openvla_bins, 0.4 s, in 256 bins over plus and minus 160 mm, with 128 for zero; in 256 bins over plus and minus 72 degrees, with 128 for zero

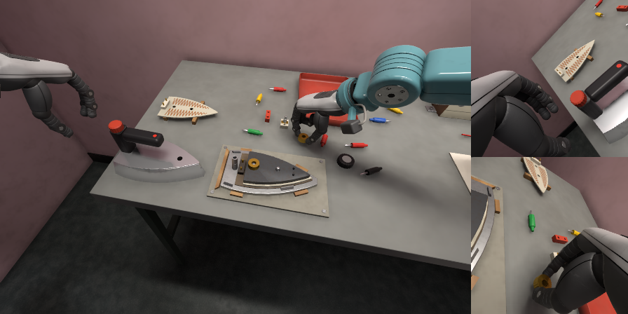R 163 -50 530, 0 64 77, -63 -60 49, 8, tips 15 31 124, 15 63 125, 6 45 63. L -285 -67 400, 0 63 77, -25 75 -61, 38, tips 15 -20 125, 24 -73 126, 7 -74 126. Base. Camera 1204, 0 -63 -77

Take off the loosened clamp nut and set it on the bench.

128 129 129 128 128 128 0 128 128 128 128 128 128 128 128 128 128 128 128 128 128 128 102 128 128 128 128 128 128 128 128 128 128 128 128
